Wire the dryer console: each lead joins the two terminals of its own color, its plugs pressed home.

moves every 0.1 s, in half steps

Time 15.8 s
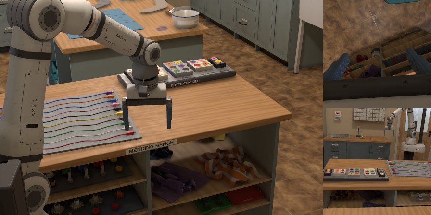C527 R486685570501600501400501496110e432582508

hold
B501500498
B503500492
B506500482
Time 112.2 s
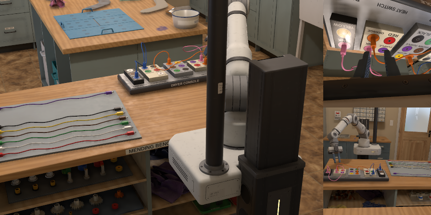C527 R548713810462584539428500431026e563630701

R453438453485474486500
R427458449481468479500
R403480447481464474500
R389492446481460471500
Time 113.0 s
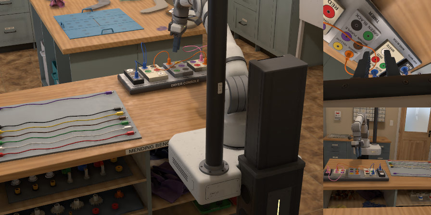C527 R507704787489599503475500403026e536628697

R383500447494458465500
R382500445498458464500
R382500445501460465500
R382498443501460465500
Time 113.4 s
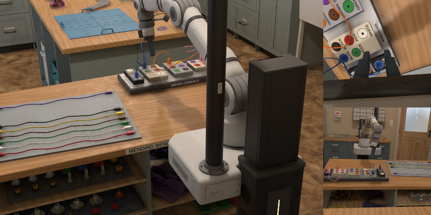C527 R481703776516599501506500400026e515635693

R383500440504458466500
R384502442508458466500
R387502442512460468500
R393514446513460470500
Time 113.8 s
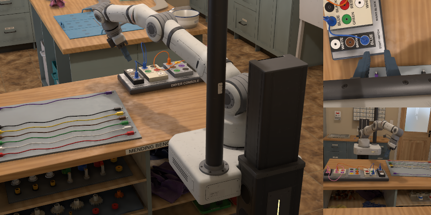C527 R455704763539591515536500407026e494646684

R403530451515460471500
R419550459516462472500
R432568470517464474500
R443576477518468478500
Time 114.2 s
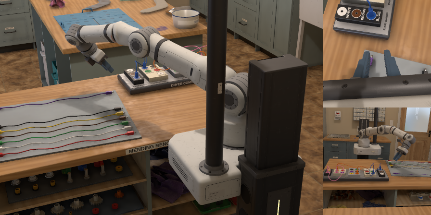C527 R437714754550578538561500421026e480657674

R451574482515472482500
R462558490513478486500
R471540498509484492500
R482522501505490497500
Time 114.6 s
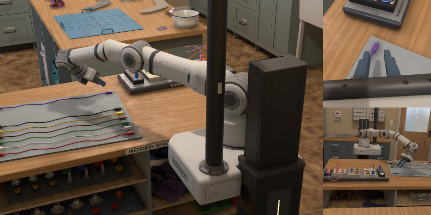C527 R428727751550568554574499433026e474667669

R493508499
hold
hold
hold
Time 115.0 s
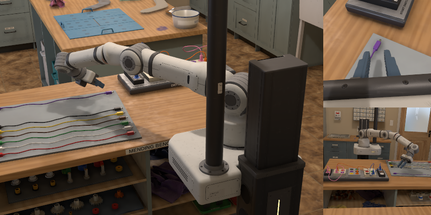C527 R427728751549567555575499434026e474669668

R507508508500500500505
R514518517
R526532529
R531540535
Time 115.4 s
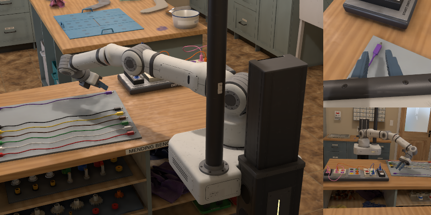C527 R431733756549567555575499434031e475670671

R529542534503500501500
R521538525
R513526515500500500500
R508514507
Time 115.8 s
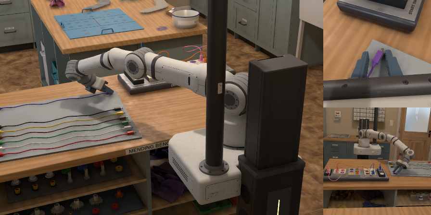C527 R435740761549567556575500434031e477674674

R504506502
hold
R500502500
hold
R499502498500500500469
hold
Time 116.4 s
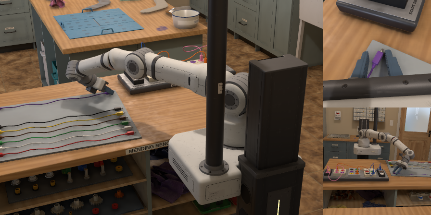C527 R435740761549567556575500434031e477675674

hold
hold
hold
R502502499
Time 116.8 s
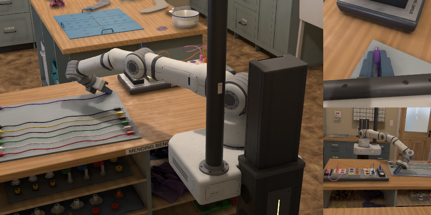C527 R435740761549567556575501434011e477675674

R502500499
R503492501
R504478500498502501500
R508456498496506505500
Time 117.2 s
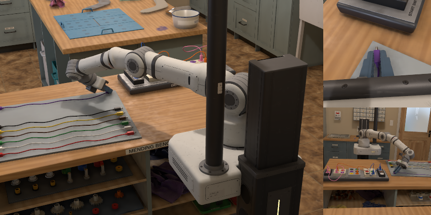C527 R435739761549567555575500433011e477673674

R516438496492512507500
R529420490488520511500
R539406487485526518500
R547396485482530522500
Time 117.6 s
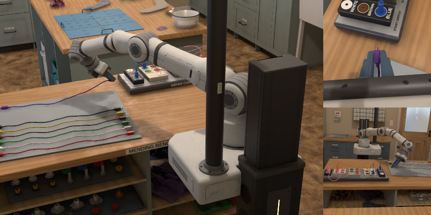C527 R441722759550575543565501424011e482657676

R554400481482532524500
R565416477483530523500
R579434473487528521500
R594458467489524518500
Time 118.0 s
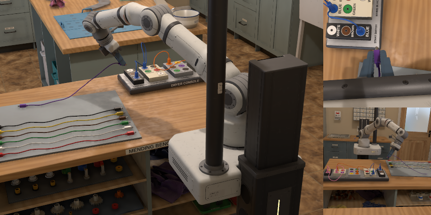C527 R455704755542587523546501411011e494633676

R606476460491520517500
R615488455493520516500
R619494455493518516500
R619498455493518516500
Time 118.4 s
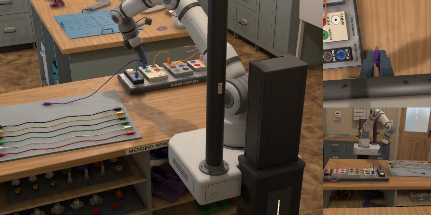C527 R479701746533593513533501406011e512610671

R621498454495518515500
R621496454495518515500
R621496454495516515500
R619496455495516515500
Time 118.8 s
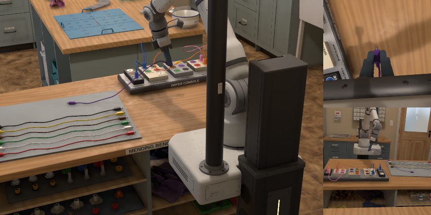C527 R506700736523597506520501402011e530596662

R618496453496518514500
R619498455497518515500
R621498454497518515500
R621496454499518514500
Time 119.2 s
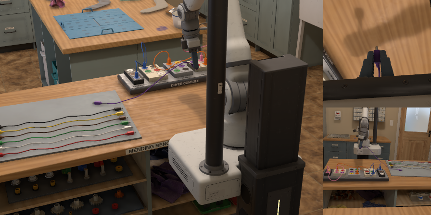C527 R533700726512599501507500400011e546587653

R619496455499518514500
R619496455500516516500
R617498459500516516500
R599498471500518516500
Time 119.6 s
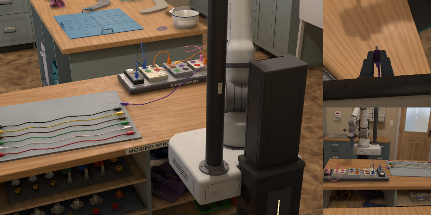C527 R559699716499600501494501400011e558583643

R572500493502520515500
R531502526503520517500
R495504556504520519500
R465506580504522519500
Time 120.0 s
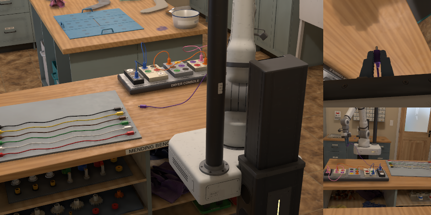C527 R567699721486599504479501402011e563584646

R443506594505524520500
R436504601507522521500
R436504601509522520500
R437506600509524520500
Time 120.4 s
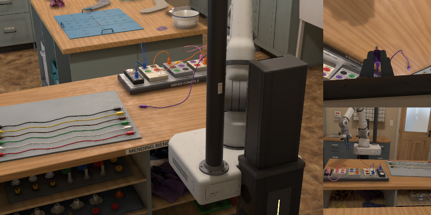C527 R555701742473596511462500407011e562590660

R436506598510524522500
R435506599512524521500
R435506599513524518500
R436506598514524517500
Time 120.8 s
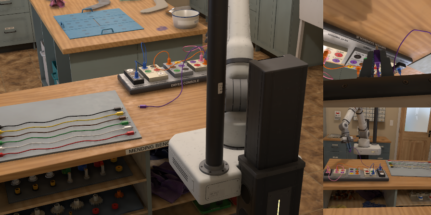C527 R541702763462590524446500416011e560598672

R435506597515524519500
R435506597515524519500
R435506597514522517500
R441506586515520514500
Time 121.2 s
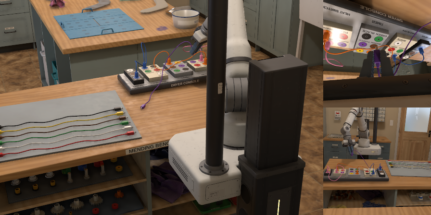C527 R527704784456581539433500426011e555606683

R449504573513518511500
R462502551509514508500
R478502533506508506500
R488500516504504502500
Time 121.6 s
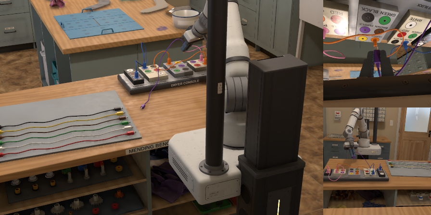C527 R519705796456575549425500433011e551612688

hold
hold
hold
hold
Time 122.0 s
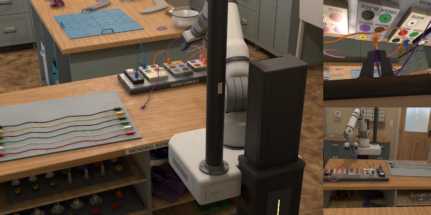C527 R519705797456575550425500434011e551612688

R501500502
R500506509502500503500
R499516523505500504500
R496532541505500504500
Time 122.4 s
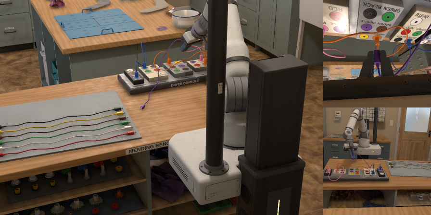C527 R519707800455573552425500434011e551615690

R496542553505500504500
R495546549
R497544536
R499542519
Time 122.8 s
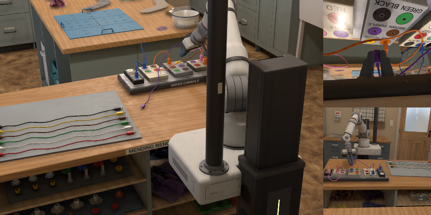C527 R518717810454571553425500434011e551627699

R499540505
R500532500
R499522498
R500510500
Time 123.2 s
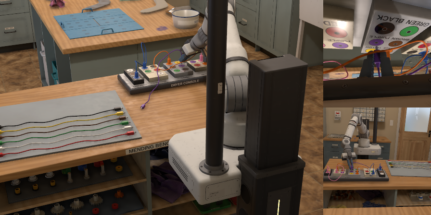C527 R518724810454571553425500434011e550631701

hold
hold
R501502497501500502500
R501508497
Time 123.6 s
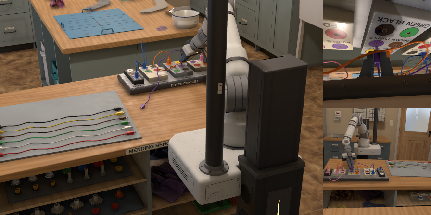C527 R518724810453571553425500434011e551631701

R501510497
R500512500
R500516500
R500518500
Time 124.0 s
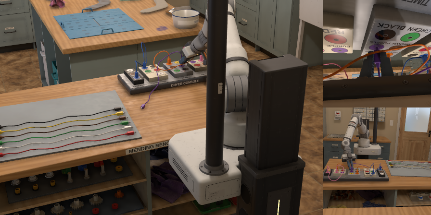C527 R518726810453570554425500434011e551633702

R501524497
R501526497
R501530497
R501528497
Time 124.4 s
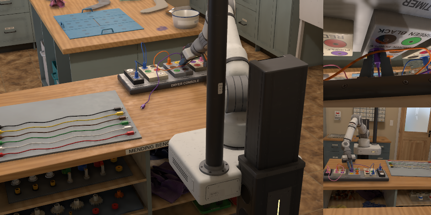C527 R518728810452569554425500434011e551634703

hold
hold
R501520497
R501512497
R501504497
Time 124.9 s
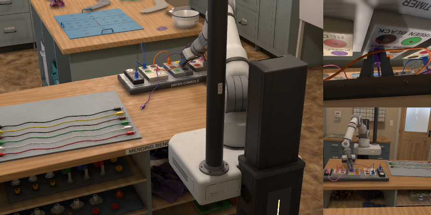C527 R518728810453569554425500434011e551634703

R501498497
R501496497
hold
hold
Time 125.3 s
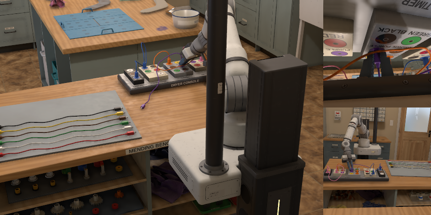C527 R517728810453570553425500434011e550633703

R501498497
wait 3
R501498497500500500515
hold
hold
R500498500
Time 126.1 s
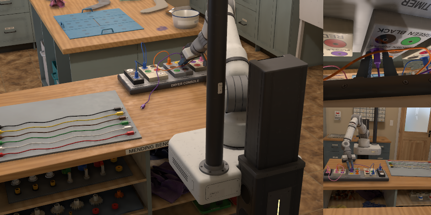C527 R518728810453570553425500434024e550633702

hold
R500500500
R501496497
R504490495
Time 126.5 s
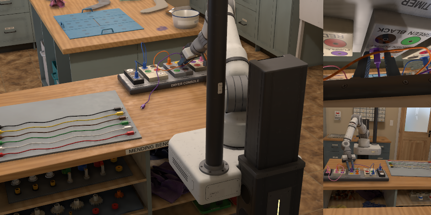C527 R518727810453570553425500434026e550633702

R507478492
R511462482497504499500
R514446471493512495500
R514428460488520491500
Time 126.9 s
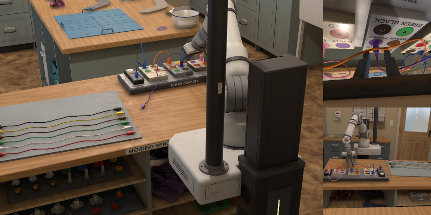C527 R520720806456572554422499437026e551625698

R510428453481528488500
R503444452479532487500
R498462455476534486500
R493470456474538487500
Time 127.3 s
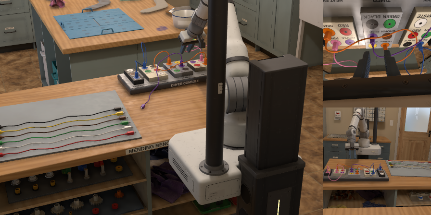C527 R520707796475583550410499456026e546612687

R486478448471544489500
R481488442466548489500
R475494436460554491500
R471498429454562496500
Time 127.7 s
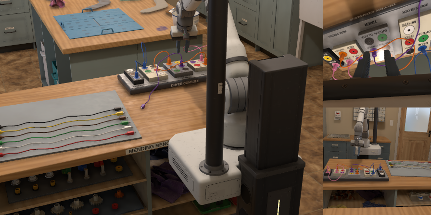C527 R516704784496594533400499491026e539609683

R467500422451566503500
R464502421449568508500
R464502421451568514500
R463502422453566522500
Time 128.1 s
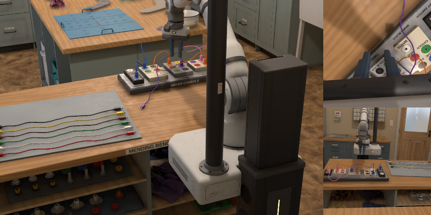C527 R509704767498600498409499540026e535612685

R464502424456566527500
R467508429459568533500
R471520436464568539500
R475534443469568543500
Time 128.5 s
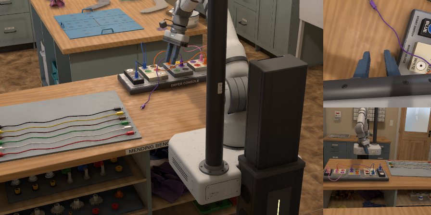C527 R502706752468592477439499580026e540610685

R479546450476568546500
R482558457482568549500
R488560463488564548500
R491554468494556542500
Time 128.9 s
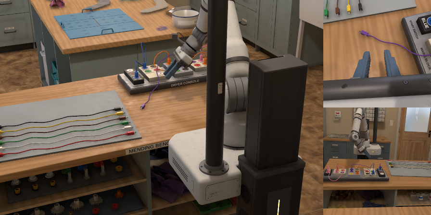C527 R498718742430571490485499599026e547609685

R495544475497544531500
R499530482500532521500
R500516491500518512500
R501506497500506504500
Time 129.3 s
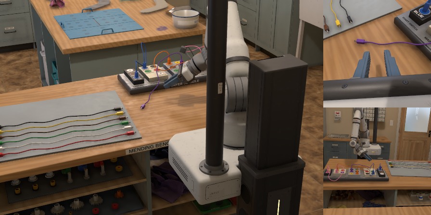C527 R497725738419558508510500600026e550611687

R500500500
hold
R500500500500500500500
R497502499500494500500
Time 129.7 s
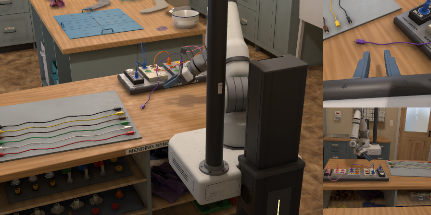C527 R497725738418557508510500600026e550611687

R489504497500484500500
R481508495500468500500
R473512493500452500500
R467514491498442501500
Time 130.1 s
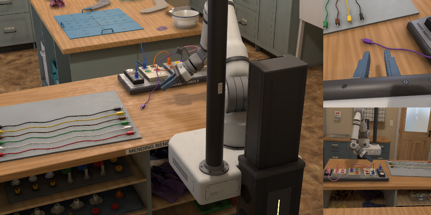C527 R493727737419557485482500598026e547616691

R465514490498438501500
R465516490500436500500
R466516492500436500500
R467516491501438502500
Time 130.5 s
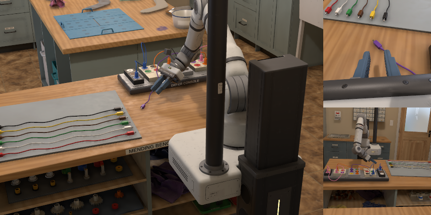C527 R485731735436557449438500578026e539630699

R467516491501438502500
R467514491500438500500
R466516492500440500500
R469520486500450500500
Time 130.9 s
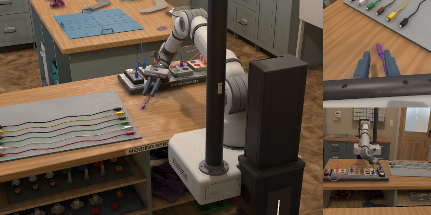C527 R478734733465557426410500543026e526647703

R475526477500464500500
R481530471501480502500
R489532472500492500500
R493526479
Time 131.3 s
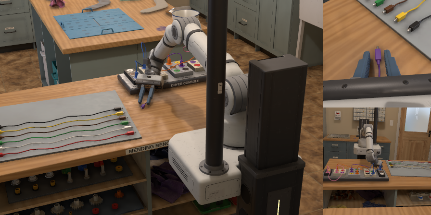C527 R474741727476557422405500530026e519654703

R496518489
R499510494
hold
hold
R499502498500500500474
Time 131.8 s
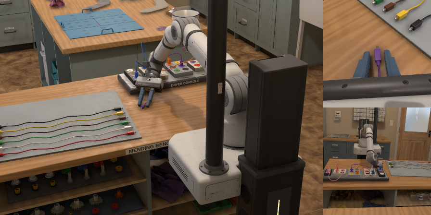C527 R474743726475557422405500530026e518655703

hold
hold
hold
hold
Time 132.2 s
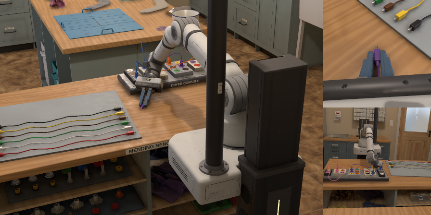C527 R473743726475557422405500530011e518655703

hold
R502496499
R502488499
R502468503506496499500
R503448510512492498500
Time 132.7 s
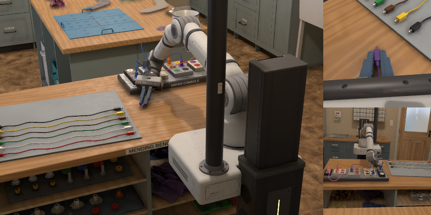C527 R474740726476559423404500529011e518652702

R510428517522484494500
R515412526534476492500
R519400533544470493500
R523394536550468495500
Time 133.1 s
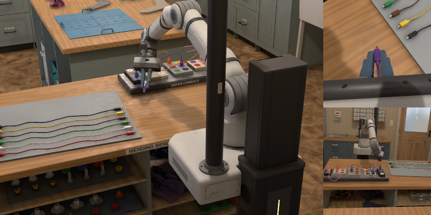C527 R477721732491577437401499513011e518634694

R526400542551466496500
R532412548550466499500
R541434560548470503500
R550456573544472505500
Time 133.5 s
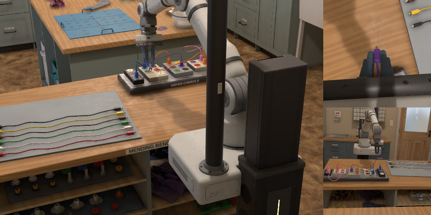C527 R484702743503595469401499488011e522615683

R560474585542472506500
R564488592540474509500
R568494595539474512500
R571498596537474513500
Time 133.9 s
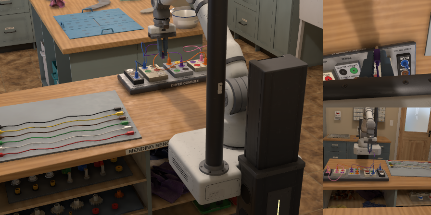C527 R497699762499600499405499468011e530610681

R571498596538474515500
R571500596538476518500
R571500593536476519500
R571504593534476520500
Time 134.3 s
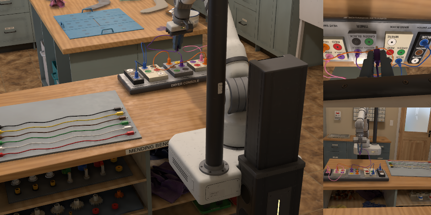C527 R513698783485596525413500450011e541609683

R569510592530478520500
R566516587525480520500
R558522578522484518500
R547526563517488513500
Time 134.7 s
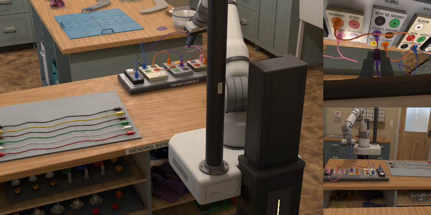C527 R527701801468586539422499437011e552617692

R533522546512492509500
R521516529508494507500
R512508516
hold
